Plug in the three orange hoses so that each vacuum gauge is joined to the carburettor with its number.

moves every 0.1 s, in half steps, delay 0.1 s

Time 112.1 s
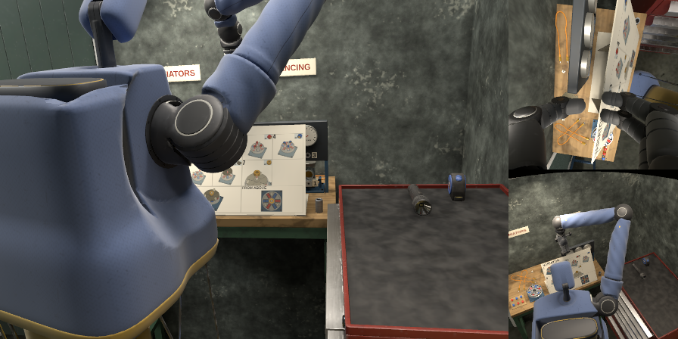C517 R485563631503600504488504401023t500477659i515522660m485522660e551451545

R503502497495506504500
hold
hold
hold
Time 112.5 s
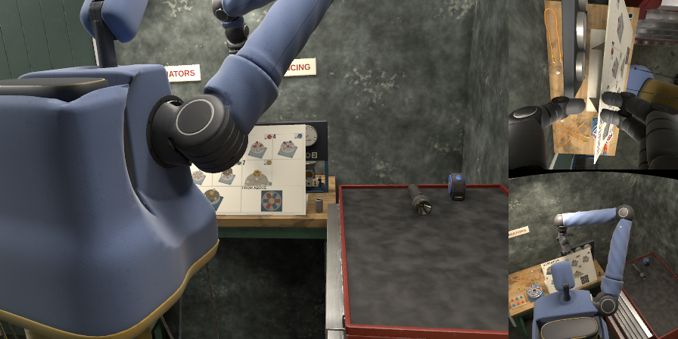C517 R487564630500600500484500401023t500477659i515522660m485522660e554454545

hold
hold
R496496499
hold
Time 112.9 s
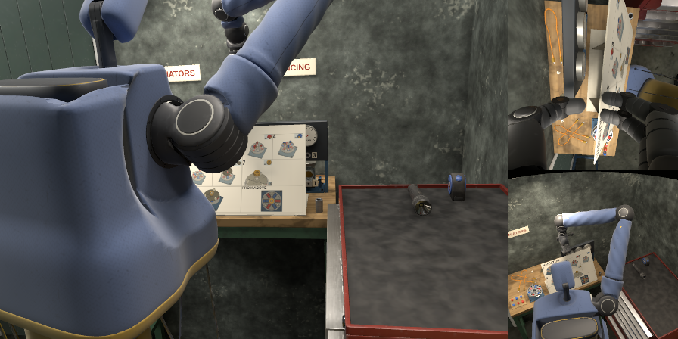C517 R487564630500600500484500401023t500477659i515522660m485522660e554454545

hold
hold
E499500
E483503
E455509
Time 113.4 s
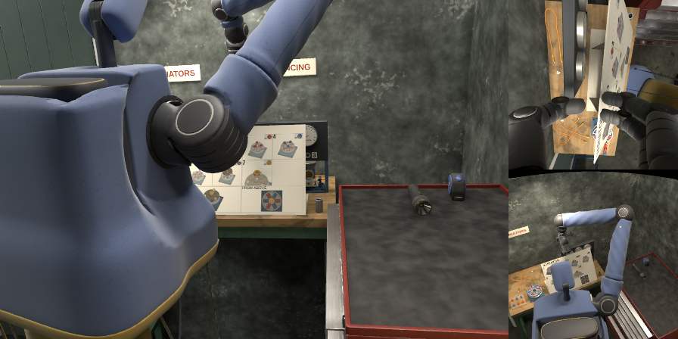C517 R486564630500600500484500401023t500477659i515522660m485522660e554454545

E423515
E402519
E402519
E422515
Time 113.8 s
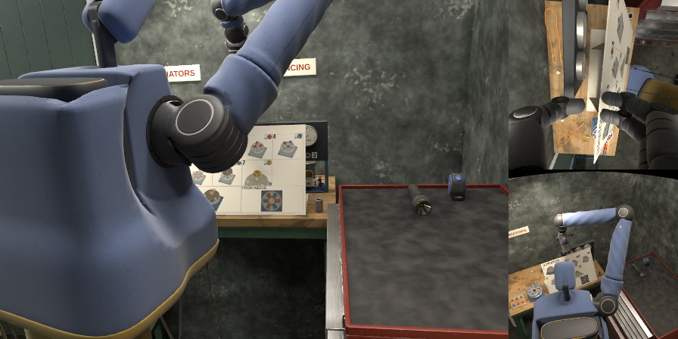C517 R486564630500600500484500401023t500477659i515522660m485522660e554454545

hold
hold
hold
hold
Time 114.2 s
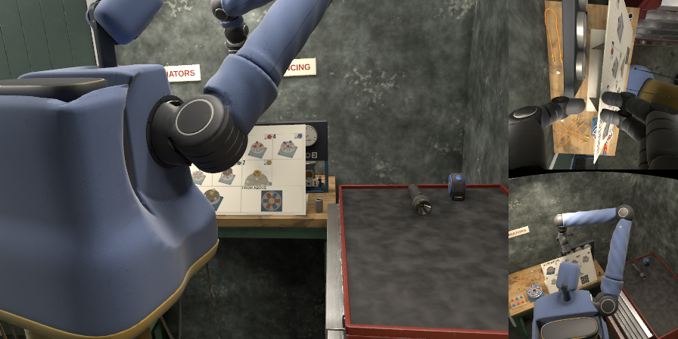C517 R486564630500600500484500401023t500477659i515522660m485522660e554454545

hold
hold
hold
R496516489
R499534480
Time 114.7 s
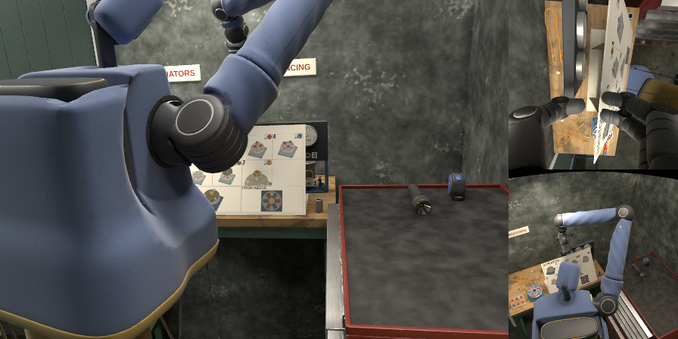C517 R486564630500600500484500401023t500477659i515522660m485522660e554454545

R498542477
R497542476499500502500
R496538478e517520504
R494532479
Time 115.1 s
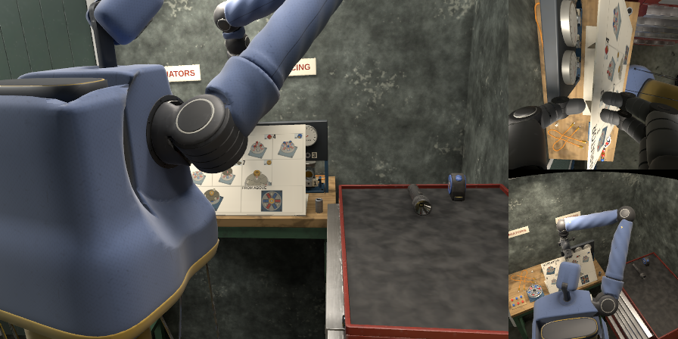C517 R487574625500600500484500401023t500477659i515522660m485522660e558458546

R493528481
R493524483
R495512490
hold
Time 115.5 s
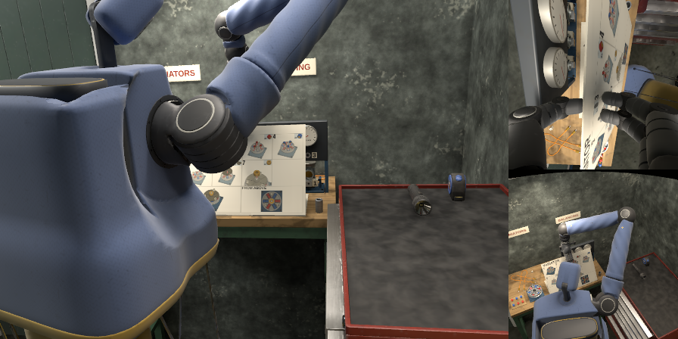C517 R486580622500600500484500401023t500476659i515522660m485522660e561461547

R497498497
Ri500495500m500495500
hold
Ri500495500m500495500
Ri500495500m500495500
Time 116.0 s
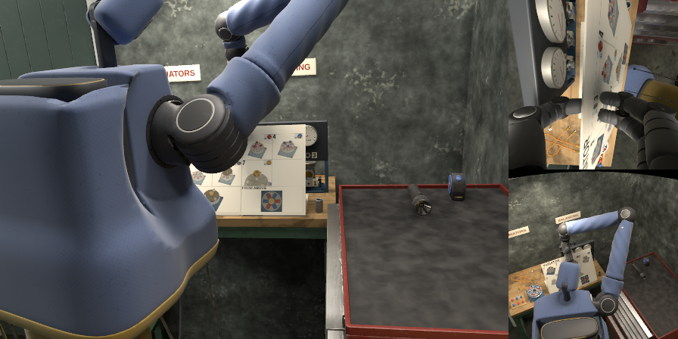C517 R486580621499600500484500401019t500476659i515518660m485518660e561462547

Ri500495500m500495500
Ri500495500m500495500
Ri500495500m500495500
Ri500495500m500495500
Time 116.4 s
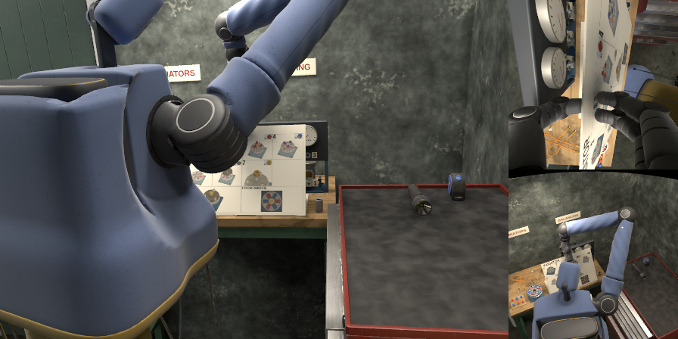C517 R486580621499600500484500401014t500476659i515512660m485512660e561462547

Ri500495500m500495500
Rt500504499i500500499m500500499
Rt500506498i500500499m500500499
Rt500508497i500498498m500498498
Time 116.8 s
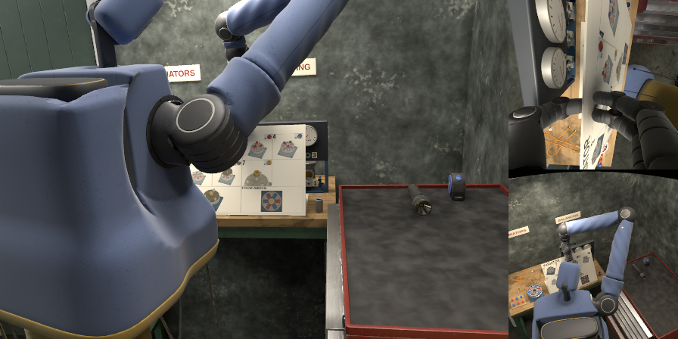C517 R486580621499600500484500401008t500478659i515509660m485509660e561462547

Rt500507497i500497498m500497498
Rt500508497i500494498m500494498
hold
hold
Ri500494497
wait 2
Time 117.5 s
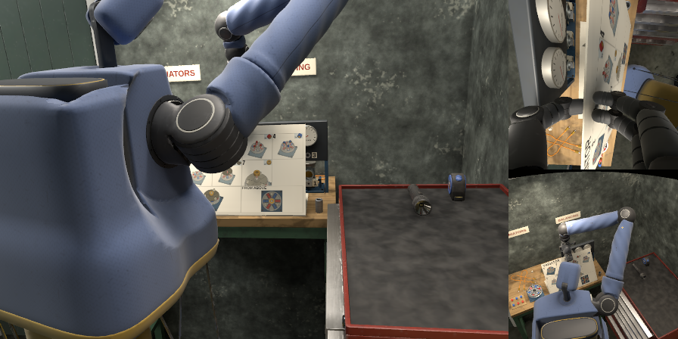C517 R486580621499600499484499401005t500481658i515508660m485508660e561461547

R494488479
R492478461
R490472451
R490468451t500508497i500494497m500493497e509482463
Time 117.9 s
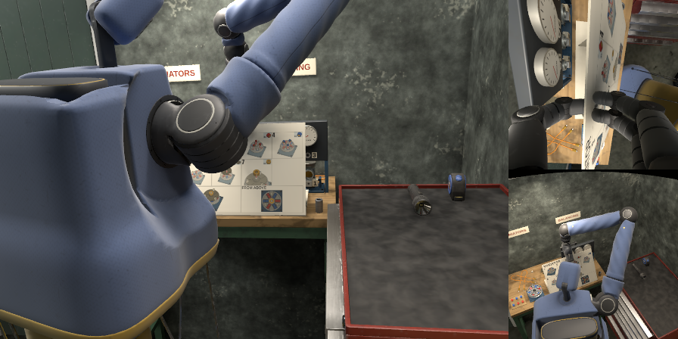C517 R485577616500600500484499401004t500482658i515508659m485508660e562460544

R488460447497500500500e506478460
R487452441492498501500e506478457
R487444439490500502500t500507497i500494498m500493497e504480456
R487442441490500502500e503480457
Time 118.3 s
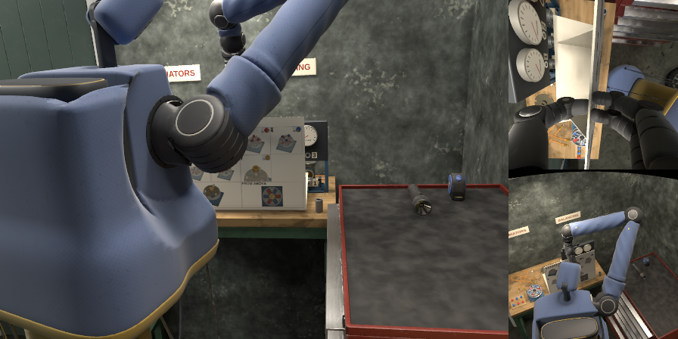C517 R483569603499600496485496401000t500485658i515506659m485506660e563455535

R490450454489500501500e501482469
R491464468490500502500i500493497m500494496e499488480
R492478485e499494489
R495490496497500500500
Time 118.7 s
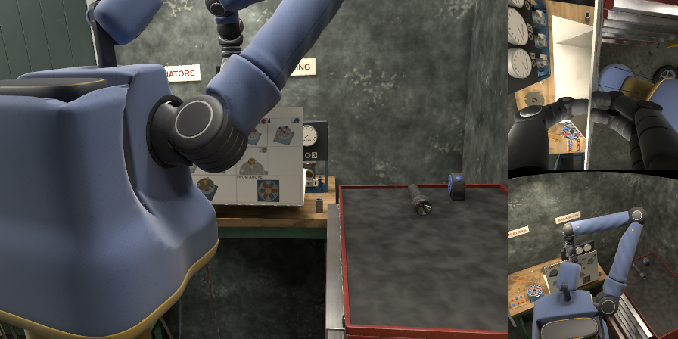C517 R482560594498600490485490402000t500484659i515506660m485506660e563451528

hold
hold
hold
R497492497
